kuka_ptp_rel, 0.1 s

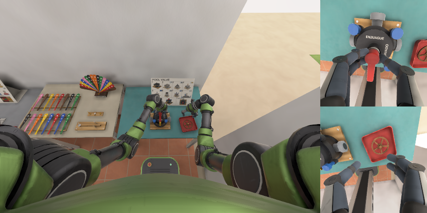R joints 12 6 91 40 -100 89, 497 -241 983, 0 0 -100, -8 -100 0, 60, tips 0 -39 145, 12 38 147, -12 38 147. L joints -21 15 75 33 -78 107, 525 -5 953, 0 8 -100, 0 -100 -8, 21, tips 0 19 144, 12 -19 146, -12 -19 146. Torso joints 830. Base. Head 0 60. Camera 100 -1 1819, 50 0 -87, 0 -100 0

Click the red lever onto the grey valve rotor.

R: PTP_REL {A1 -0.01, A2 0.11, A3 -0.17, A4 -0.01, A5 0.02, A6 -0.01}
R: GRIP(60.3)
L: PTP_REL {A1 0.08, A2 0.09, A3 -0.78, A4 0.11, A5 0.50, A6 -0.45}
L: GRIP(5.9)
